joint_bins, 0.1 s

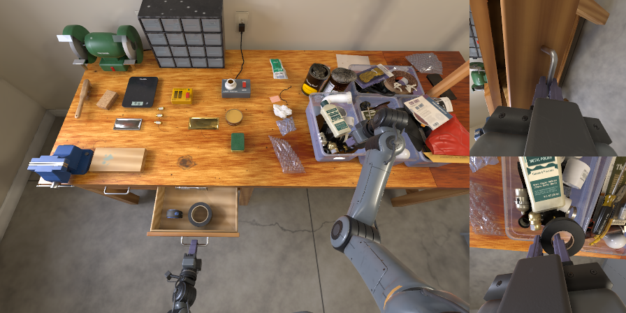R joints 19 11 32 85 -8 -95 -38, 508 -538 320, 17 -10 -98, 19 -97 14, 25. L joints -8 26 -84 63 59 -7 -39, 226 178 34, 81 -12 -57, -56 8 -82, 10. Torso joints 654. Base. Head -8 67. Camera 218 -9 1020, 39 -6 -92, -15 -99 0

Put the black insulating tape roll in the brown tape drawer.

119 121 128 142 127 128 128 0 128 129 128 128 128 128 128 0 128 128 128 128 128 128
